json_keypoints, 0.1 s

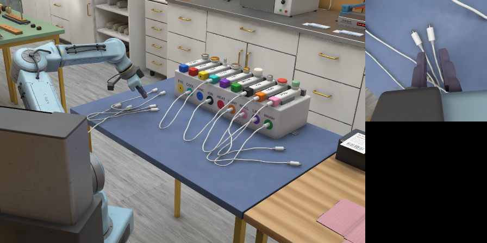R 621 2 77, 22 -48 -85, -91 -42 0, 19. Camera -834 -489 706, 88 20 -44, 24 -97 2
{"arm": {"points": [594.0, 60.6, 178.7, 638.4, 10.6, 77.2, 602.9, -5.7, 77.2]}}

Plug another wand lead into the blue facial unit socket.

{"arm": {"points": [599.5, 47.7, 169.8, 643.7, -2.2, 68.2, 608.3, -18.5, 68.2]}}
